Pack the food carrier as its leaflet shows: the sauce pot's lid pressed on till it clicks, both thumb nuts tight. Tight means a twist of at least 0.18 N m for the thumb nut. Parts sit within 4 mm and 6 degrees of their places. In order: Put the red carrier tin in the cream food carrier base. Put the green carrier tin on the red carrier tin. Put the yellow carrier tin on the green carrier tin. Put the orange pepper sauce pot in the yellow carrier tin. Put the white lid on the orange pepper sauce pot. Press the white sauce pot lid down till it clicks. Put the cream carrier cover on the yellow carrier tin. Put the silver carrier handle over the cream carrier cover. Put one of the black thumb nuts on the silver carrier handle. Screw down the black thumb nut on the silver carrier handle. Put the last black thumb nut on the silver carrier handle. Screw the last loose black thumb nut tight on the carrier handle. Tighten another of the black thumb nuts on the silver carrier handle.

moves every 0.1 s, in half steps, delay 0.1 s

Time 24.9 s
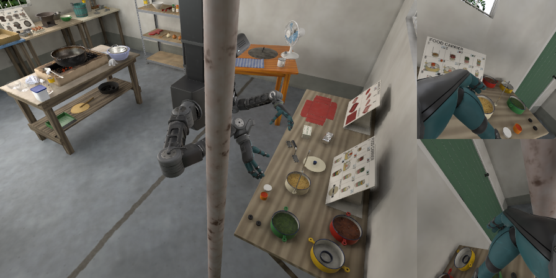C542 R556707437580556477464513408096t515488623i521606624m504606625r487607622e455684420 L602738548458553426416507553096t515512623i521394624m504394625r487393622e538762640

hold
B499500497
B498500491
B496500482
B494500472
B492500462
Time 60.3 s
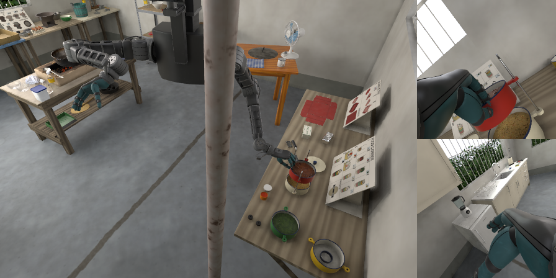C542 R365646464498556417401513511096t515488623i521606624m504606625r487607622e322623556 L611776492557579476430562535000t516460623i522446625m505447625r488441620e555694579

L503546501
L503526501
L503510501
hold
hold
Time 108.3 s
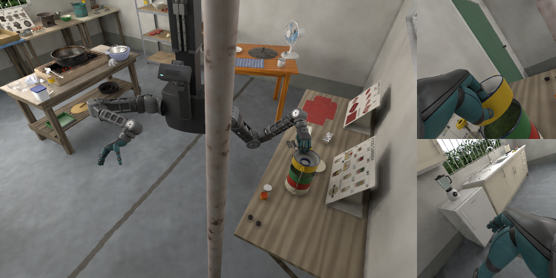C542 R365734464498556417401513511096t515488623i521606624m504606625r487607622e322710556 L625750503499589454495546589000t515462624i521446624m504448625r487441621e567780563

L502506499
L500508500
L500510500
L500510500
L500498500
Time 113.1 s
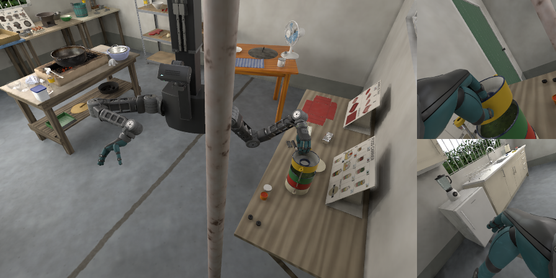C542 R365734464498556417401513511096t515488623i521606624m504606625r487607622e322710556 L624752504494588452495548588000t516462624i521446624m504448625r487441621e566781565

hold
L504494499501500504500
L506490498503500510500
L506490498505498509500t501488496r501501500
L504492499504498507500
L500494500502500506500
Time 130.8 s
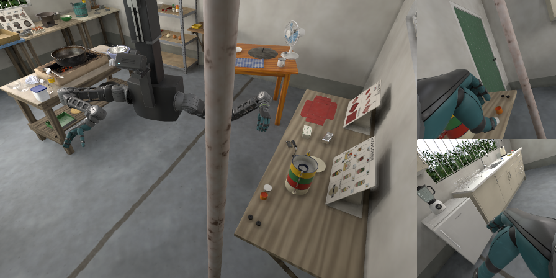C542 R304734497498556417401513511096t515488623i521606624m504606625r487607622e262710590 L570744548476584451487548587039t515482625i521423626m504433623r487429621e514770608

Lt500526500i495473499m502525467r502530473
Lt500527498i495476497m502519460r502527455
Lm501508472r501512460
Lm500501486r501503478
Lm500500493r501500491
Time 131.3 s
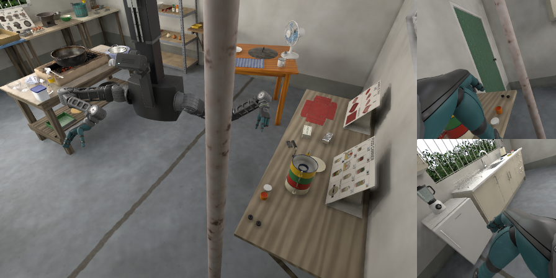C542 R304734497498556417401513511096t515488623i521606624m504606625r487607622e262710590 L570744548476584451487548587071t515511623i515395624m506456577r490460570e514770608

Lr501500495
L499502492501498502500t501488501i500507501
L501510470502492506500t501484501i500511501r500500499
L503520444504486511500t500486501i500515501
L503530419505480515500t500488500i500513500
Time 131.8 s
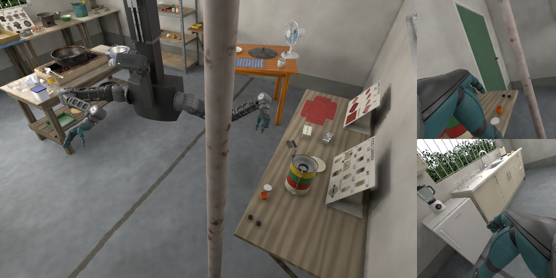C542 R304734497498556417401513511096t515488623i521606624m504606625r487607622e262710590 L571746541475583451480545587050t515497624i515407625m506456574r490460566e513771606

L504534402508476516500t500494500i500506500
L502538398508474518500t500495500i500505500
L502540398506472519500t500493500i500508500m500500499r500500499
L503542400506472519500t499500500i500502500m501500500r499500500
L503546400506472519500t500491499i500510499m500500499r500500499
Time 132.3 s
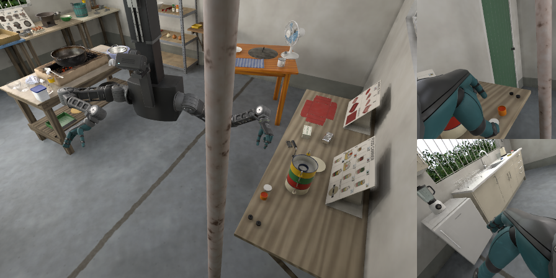C542 R304734497498556417401513512096t515488623i521606624m504606625r487607622e262710590 L571757515472582450453534582034t515487625i515419625m506456574r490460566e513775599

L504550402508472518500t500502500i500499500m500500501r500500501
L505552406508472518500t500502500r501500500
L504556408506472519500
L504560408506472517500
L504562408508472516500m500500499r499500500
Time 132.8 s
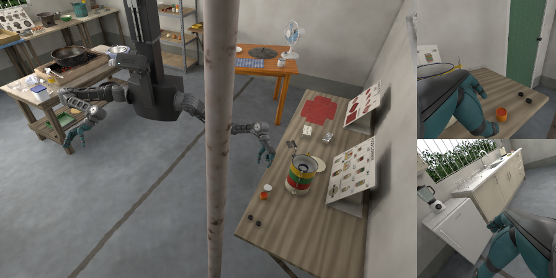C542 R304734497498556417401513511096t515488623i521606624m504606625r487607622e262710590 L572771490471581449430518569036t515488624i515418625m506456575r491460566e514777589

L504564410508472518500
L505564412506472519500
L505560418506474517500
L502548436506480513500
L503532457505486509500
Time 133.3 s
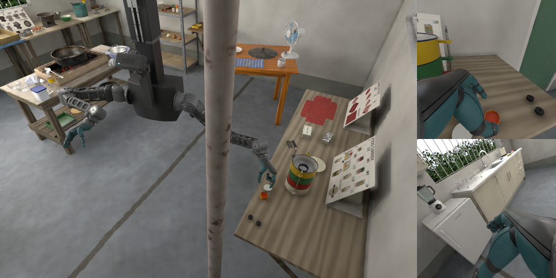C542 R304734497498556417401513511096t515488623i521606624m504606625r487607622e262710590 L573788467470579447414501551036t515488624i515418625m506456574r490460566e514777575

L503518478502492506500
L501508491501496502500
hold
hold
hold
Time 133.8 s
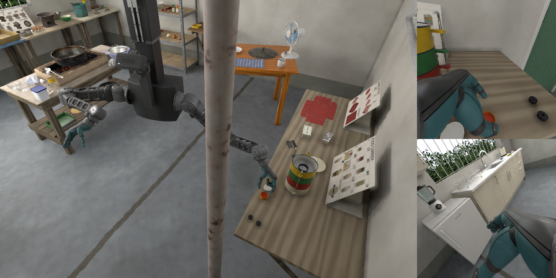C542 R304734497498556417401513511096t515488623i521606624m504606625r487607622e262710590 L573789465470579447413500548036t515488624i515418625m506456574r490460566e514777572

hold
hold
L502500499
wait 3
L499518498
L501536497501500502500
L499546498
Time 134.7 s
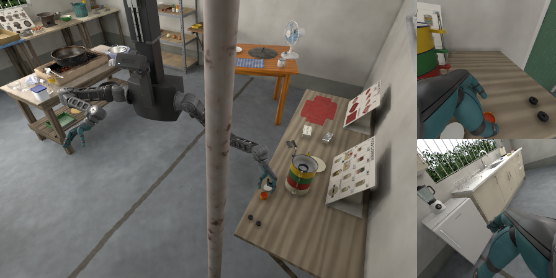C542 R304734497498556417401513511096t515488623i521606624m504606625r487607622e262710590 L573793465470579447413499549036t515488624i515418625m506456574r490460566e514778572

L500542500
L500536500
L500526500
L500514500
hold
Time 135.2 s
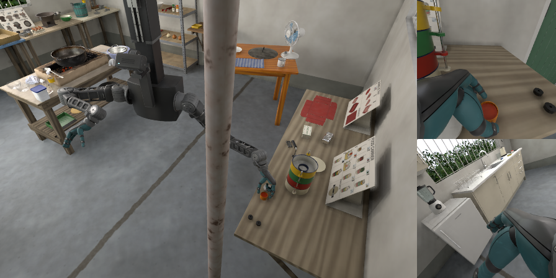C542 R304734497498556417401513511096t515488623i521606624m504606625r487607622e262710590 L573801464469579447413499549036t515488624i515418625m506456574r490460566e512779572

hold
Lt500495500i500505500
hold
Lt500495500i500505500
Lt500496500i500505500
Lt500496500i500505500
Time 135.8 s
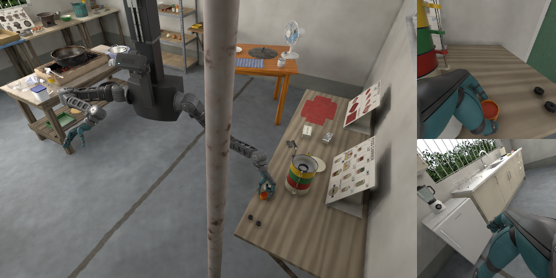C542 R304734497498556417401513511096t515488623i521606624m504606625r487607622e262710590 L573801464470579447413499549027t515483624i515424625m506456574r490460566e512779572

Lt500496500i500505500
Lt500496500i500505500
Lt500498500i500502500
Lt501493499i501506499m500500498r500500498
Lt501489498i501511498m500500497r500500497
Lm500500497
Lt501488498i501513498m500500497r500500497
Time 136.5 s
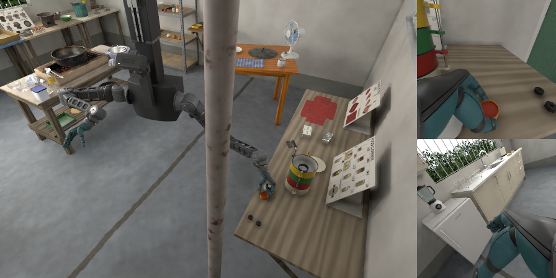C542 R304734497498556417401513511096t515488623i521606624m504606625r487607622e262710590 L573801464470579447413499549022t515480624i515428625m506457571r490460563e512779572

Lm500500497r500500497
Li501512497m500500497
Lm500500497r500499497
L500496500
L500472500t500487498m500500497r500499497
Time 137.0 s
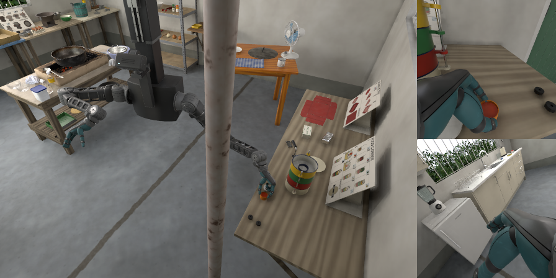C542 R304734497498556417401513511096t515488623i521606624m504606625r487607622e262710590 L573801464469579447413499549022t515480625i515429625m506456566r490459559e512779572

L503442501
L511414503500494500500
L521396506500486500500m500499498r500499499
L527388512500480500500
L532390515500478500500
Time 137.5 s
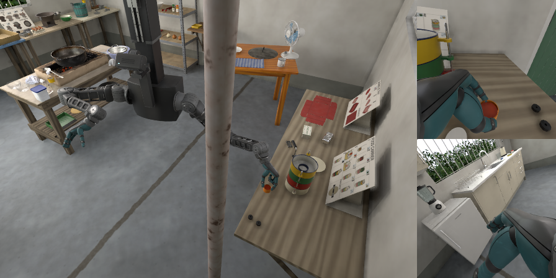C542 R304734497498556417401513511096t515488623i521606624m504606625r487607622e262710590 L578775466476579444408499538023t514480625i515428625m506455563r490458556e517775570

L535394516500476500500
L539396515500474500500
L548400518502474499500e539452479
L558408523502472499500e540446481
L573422529500472500500e534448482
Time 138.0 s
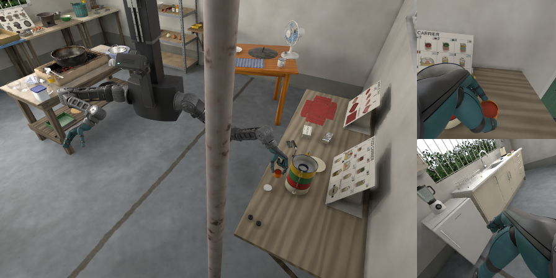C542 R304734497498556417401513511096t515488623i521606624m504606625r487607622e262710590 L590751471489580441401499517023t514480625i515428625m506455563r490458556e526764564

L585440533500472500500e530452484
L594464537500472500500e527456487
L599482539500472500500
L604494540500474500500
L598504537500476500500
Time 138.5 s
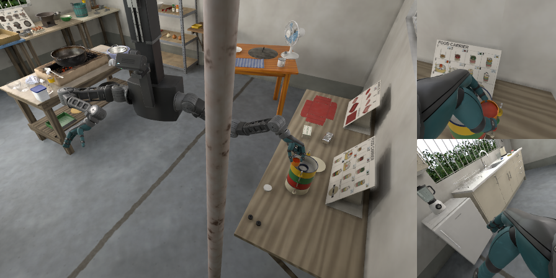C542 R304734497498556417401513511096t515488623i521606624m504606625r487607622e262710590 L616742480503580440400498492023t514480625i515428625m506455563r490458556e533752560

L577526529501480497500
L550548519501486497500
L524558509
L508552504
L500536500
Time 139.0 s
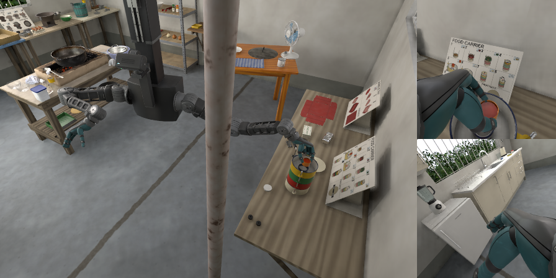C542 R304734497498556417401513511096t515488623i521606624m504606625r487607622e262710590 L628753485510580441402499482023t514480625i515428625m506455563r490458556e533752560

L500516500
Le501500508
L500502500500498500500
L500500500
hold
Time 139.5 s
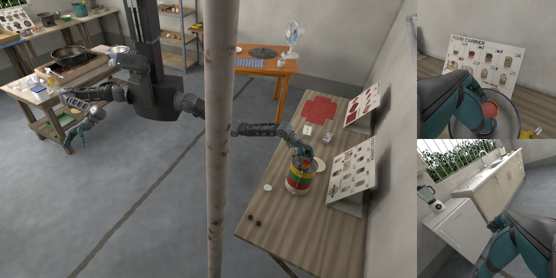C542 R304734497498556417401513511096t515488623i521606624m504606625r487607622e262710590 L628755485511580441402500481023t514480625i515428625m506455563r490458556e532752561

L500500500
L499506504
L499512509
L498510507
L499504503
hold
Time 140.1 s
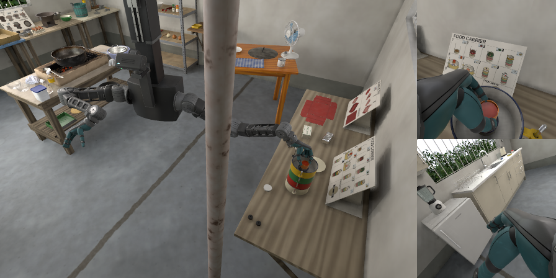C542 R304734497498556417401513511096t515488623i521606624m504606625r487607622e262710590 L628757486511580441402499481023t514480625i515428625m506455563r490458556e532754562

hold
hold
hold
L500504500
L502510499
L500512500
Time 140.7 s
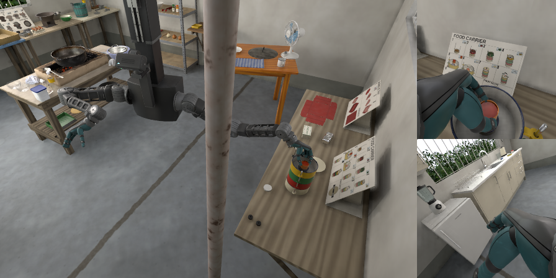C542 R304734497498556417401513511096t515488623i521606624m504606625r487607622e262710590 L628758486511580441402499481023t514480625i515428625m506455563r490458556e532754562

L500512500
L500510500
L500510500
L500510500
L500510500
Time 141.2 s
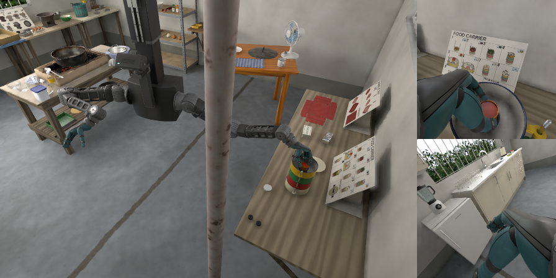C542 R304734497498556417401513511096t515488623i521606624m504606625r487607622e262710590 L628761486511580441402499481023t514480625i515428625m506455563r490458556e531756562

L500510500
L500510500
L500500500
L500498500
hold
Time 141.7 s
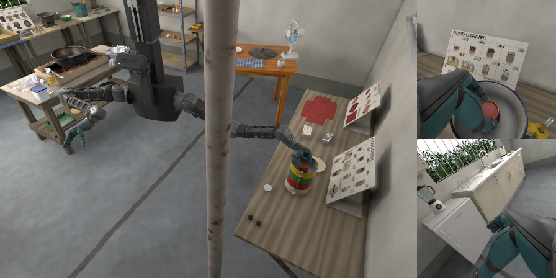C542 R304734497498556417401513511096t515488623i521606624m504606625r487607622e262710590 L628762486511580441402499481023t515480625i515429625m506455563r490458556e531756562

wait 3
Lt500490498i501509499r500499499
Lt500497500i500503500r500499500
Lt500501500i500499500r500501500
Lt500503500i500497500r500501501
Lt500505500i500495500
Lt500508500i500492500m500501505r500501504
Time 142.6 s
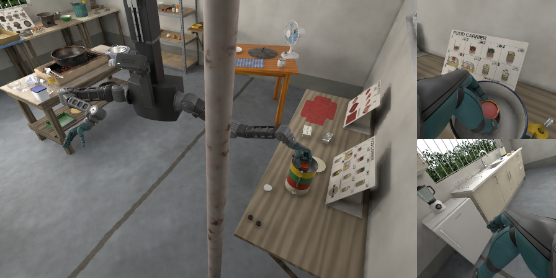C542 R304734497498556417401513511096t515488623i521606624m504606625r487607622e262710590 L628762486511580441402499481027t514482625i514426625m506455563r490458557e531756562

Lt501506500m500502507r500501505
Lt501502500m500501508r500501506
Lm500500506r500500502
Lm500499504r500500503
L501496502r500500504
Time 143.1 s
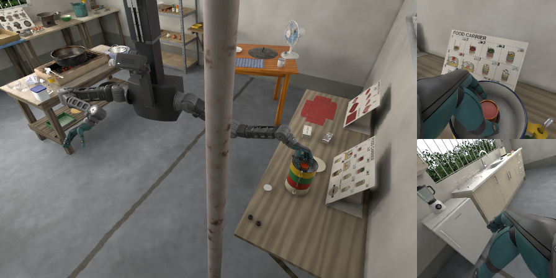C542 R304734497498556417401513511096t515488623i521606624m504606625r487607622e262710590 L628762486511580441402500481035t515488625i514419625m506457573r490459563e531756562

L499476504m500500501
L499450509m500500501r501501504
L496426520r501501501
L494418533r500500499
L493428536
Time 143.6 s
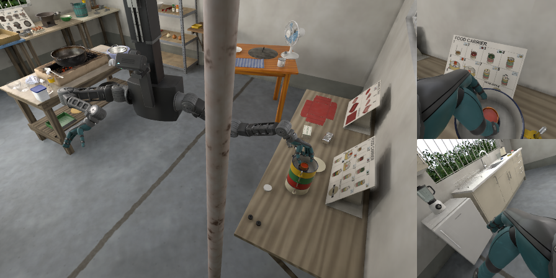C542 R304734497498556417401513511096t515488623i521606624m504606625r487607622e262710590 L627748491511580441402500481035t515488625i514419625m506456574r490460567e533753562

L494446527
L496472514
hold
L500500500
hold
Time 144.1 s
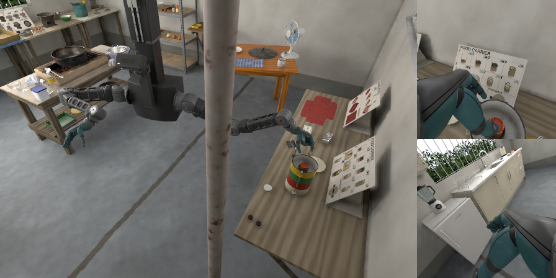C542 R304734497498556417401513511096t515488623i521606624m504606625r487607622e262710590 L626740494511580441402499481035t515488625i514419625m506456574r490460566e534751562

L496500499500502500500t500504500i501496500
L474500492506506498500e499506511
L448500483512512498500
L422500475518518498500i500499500
L406504470522524497500
L403518469526526496500
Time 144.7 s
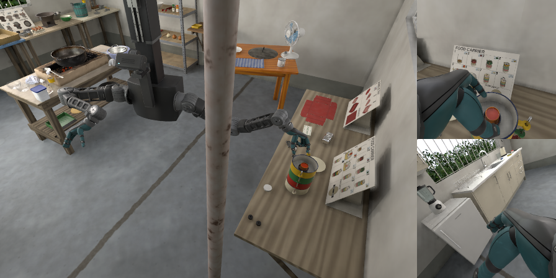C542 R304734497498556417401513511096t515488623i521606624m504606625r487607622e262710590 L614740491507585448400503491041t515491625i515415625m506456574r490460566e532754564

L412536470526528496500
L426556474527528498500e492518521
L440574478527528498500e494518525
L452590482527526498500e489520525
L461600483526526496500e489522523
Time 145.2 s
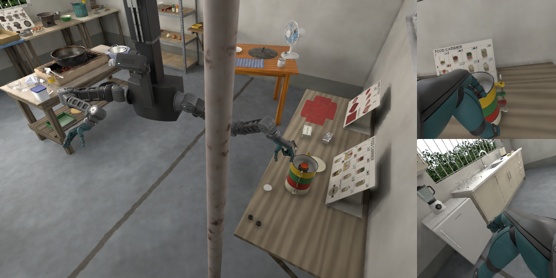C542 R304734497498556417401513511096t515488623i521606624m504606625r487607622e262710590 L592757484499596472402505519041t515492625i515415625m506456574r490460566e530760570

L468604485524526496500e489520523
L473606488524526496500e489518518
L475604487524524496500e490512516
L475602489522522497500e494510513
L478582490518518496500
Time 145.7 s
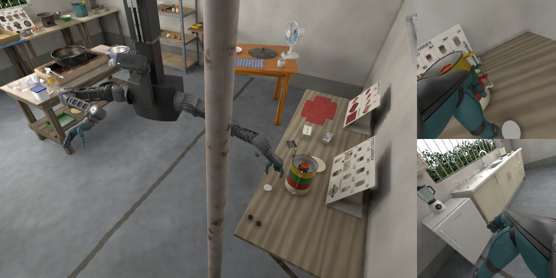C542 R304734497498556417401513511096t515488623i521606624m504606625r487607622e262710590 L585782482499600492409502540041t515492625i515415625m506456574r490460566e527764574

L485558494512514498500
L492532496506508500500
L497514499
L499504498502500499500
hold
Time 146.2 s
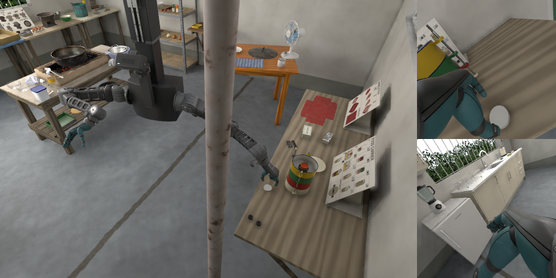C542 R304734497498556417401513511096t515488623i521606624m504606625r487607622e262711590 L582793481500600500412499548041t515492625i515415625m506456574r490460566e527764575

L500500500
hold
hold
hold
L500522500500502500500
L500544500
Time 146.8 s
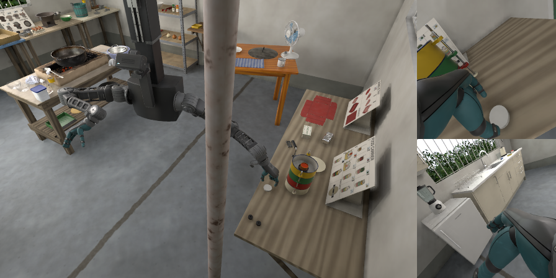C542 R304734497498556417401513511096t515488623i521606624m504606625r487607622e262710590 L582795481500600501413499549041t515492625i515415625m506456574r490460566e526765575

L500552500
L500542500
L500524500
L499508498500502500500
hold
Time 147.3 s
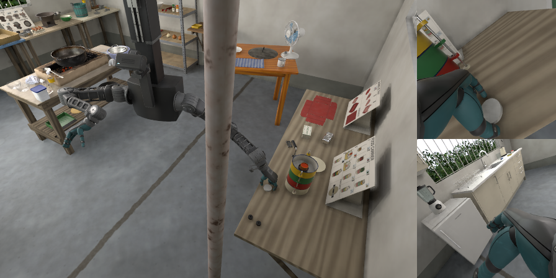C542 R304734497498556417401513511096t515488623i521606624m504606625r487607622e262711590 L582804481500600501413499549041t515492625i515415625m506456574r490460566e525767575

hold
hold
L501504502
L501506502
L500508500
L500508500
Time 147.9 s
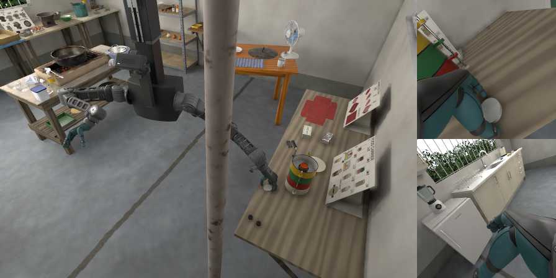C542 R304734497498556417401513511096t515488623i521606624m504606625r487607622e262711590 L582805481500600501413499550041t515492625i515415625m506456574r490460566e524767575

L500510500500498500500
L500500500t500497500i500504500
Lt501490500i501510500m500500497r500500497
Lt501485499i501515499
Lt501487499m500500497r500500497
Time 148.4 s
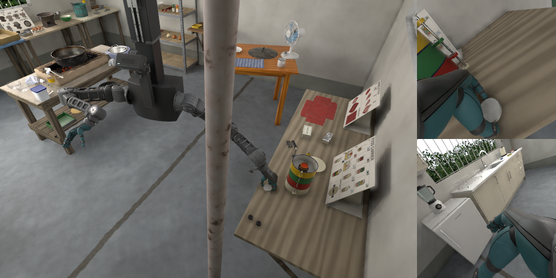C542 R304734497498556417401513511096t515488623i521606624m504606625r487607622e262711590 L582805481500600501413499549030t515485625i516424625m506456572r490460564e524768575

Lt501486498i501513498m500500497r500500497
L500500500500502500500t501486498i501514498m500500497
L501500502t500496499i500505499m500500497r500500497
L501500502500500500500t500495499i500506499m500500497r500499497
Lm500500497
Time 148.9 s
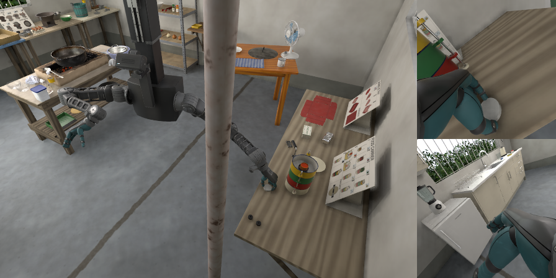C542 R304734497498556417401513511096t515488623i521606624m504606625r487607622e262711590 L582805481500600501413499550029t515484624i516425625m506456567r490459559e524768575

Lm500500497r500499498
Lm500499498r500499499
Lt501493499
hold
L500486500
L500458500
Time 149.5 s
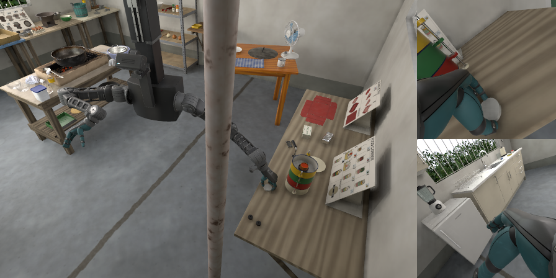C542 R304734497498556417401513511096t515488623i521606624m504606625r487607622e262711590 L582804481500600501413499549029t515484624i515424625m506455564r490458557e524767575

L504428499
L513404500
L521392501
L528390501e530454477
L532392500e532448475
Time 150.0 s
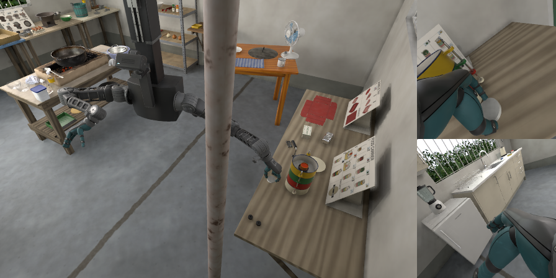C542 R304734497498556417401513511096t515488623i521606624m504606625r487607622e262711590 L587777482500600501413499549029t515484624i515424625m506455564r490458557e530760572

L534392501e529446472
L539396504e526444470
L547400503502500499500
L563412505
L582428505
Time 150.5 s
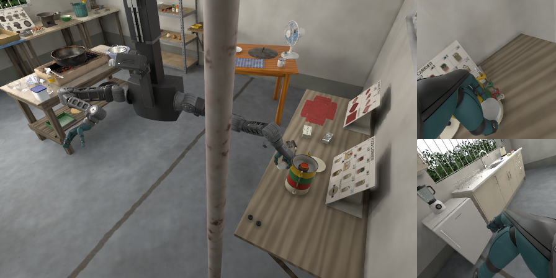C542 R304734497498556417401513511096t515488623i521606624m504606625r487607622e262710590 L601751482499600502413498549029t515484624i515424625m506455564r490458557e537744563

L597452506t499494500
L605476506
L603500506
L590520506
L567532505
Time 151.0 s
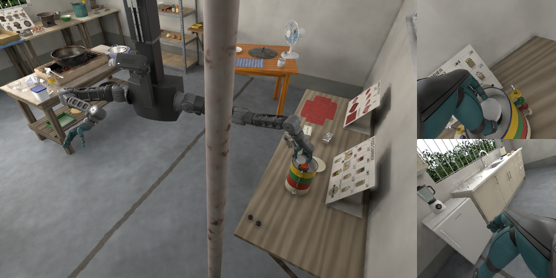C542 R304734497498556417401513511096t515488623i521606624m504606625r487607622e262710590 L626749484498600503413497550029t514484624i515425625m506455564r490458557e540722554

L535542505
L513542502
L502532499
hold
Lt502493499
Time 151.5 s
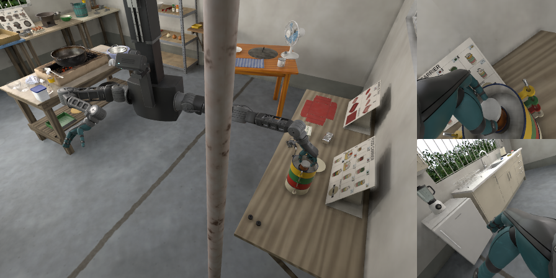C542 R304734497498556417401513511096t515488623i521606624m504606625r487607622e262710590 L629756484499600502413498550029t514484625i515425625m506455564r490458557e539720553

hold
L500502500
hold
L499502503
L498506507
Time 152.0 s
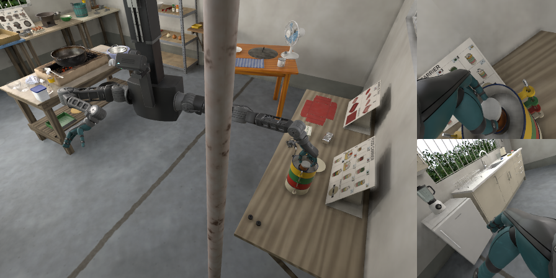C542 R304734497498556417401513511096t515488623i521606624m504606625r487607622e262710590 L629756485500600502413499550029t515484624i515424625m506455564r490458557e539721553

L499508509
hold
Lt499494499
L500500500
hold
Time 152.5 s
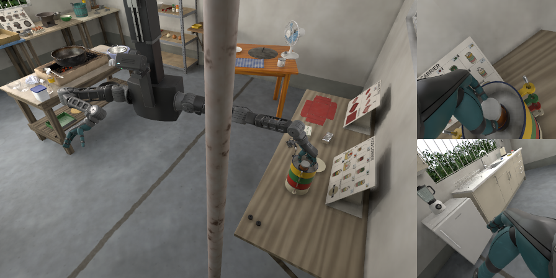C542 R304734497498556417401513511096t515488623i521606624m504606625r487607622e262710590 L629757486499600502413498550029t514484624i515425625m506455564r490458557e540723554

hold
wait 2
L499500498
L499502498
L499504498
L500508500
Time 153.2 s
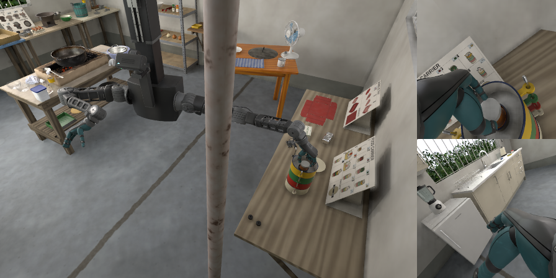C542 R304734497498556417401513511096t515488623i521606624m504606625r487607622e262710590 L628757485500600502413498550029t514484624i515425625m506455564r490458557e540723554

L500510500t502494500
L500508500
L500508500
L500508500
L500510500
